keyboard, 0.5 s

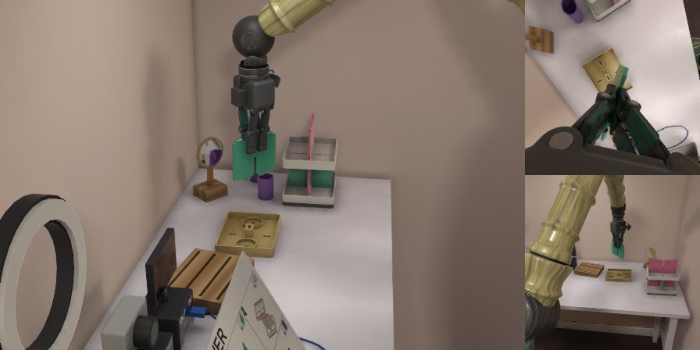R -20 529 1394, 0 100 -1, 60 0 -80, 4. Base. Camera 765, 0 40 92, 100 0 0

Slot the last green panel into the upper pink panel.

> d54 r43 w94 e20 x4
